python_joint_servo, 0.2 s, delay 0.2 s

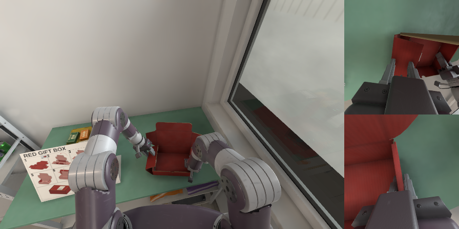R joints -16 30 75 67 31 -24 -15, 455 -124 24, 50 -7 -86, -3 -100 7, 16. L joints 5 46 26 86 42 33 -45, 468 141 103, -2 -37 -93, -3 -93 37, 35. Torso joints 796. Base. Camera 24 1 876, 72 0 -69, 1 -100 0
right.servo_j([-0.280, 0.530, 1.309, 1.174, 0.545, -0.419, -0.264])
right.gripper.move(0.016)
left.servo_j([0.083, 0.799, 0.446, 1.499, 0.736, 0.572, -0.780])
left.gripper.move(0.035)
torso.move(0.796)
base.move(0.000, 0.000, 0.000)

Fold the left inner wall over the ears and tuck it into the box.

right.servo_j([-0.291, 0.559, 1.318, 1.152, 0.552, -0.465, -0.262])
right.gripper.move(0.014)
left.servo_j([0.030, 0.840, 0.469, 1.460, 0.822, 0.559, -0.814])
left.gripper.move(0.071)
torso.move(0.795)
